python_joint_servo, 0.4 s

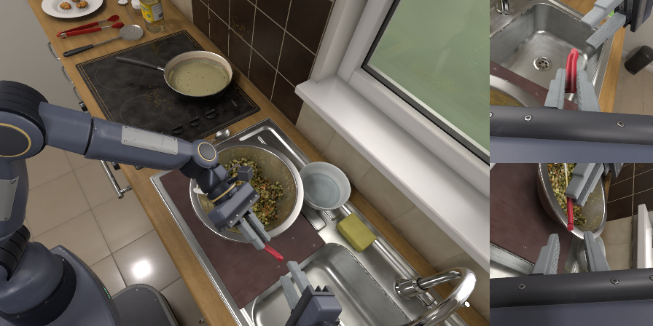R joints 15 23 -1 91 47 65 3, 534 -189 205, 32 81 -49, 52 28 81, 30. L joints -26 39 -13 90 69 49 85, 533 -98 190, 16 -88 -44, -92 -29 26, 14. Torso joints 535. Camera 356 -211 798, 36 41 -84, 81 -58 7
right.servo_j([0.260, 0.397, -0.015, 1.591, 0.826, 1.127, 0.061])
right.gripper.move(0.030)
left.servo_j([-0.454, 0.687, -0.230, 1.571, 1.203, 0.861, 1.479])
left.gripper.move(0.014)
torso.move(0.535)

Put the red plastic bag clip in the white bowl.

right.servo_j([0.278, 0.425, 0.017, 1.626, 0.895, 1.082, -0.046])
left.gripper.move(0.009)
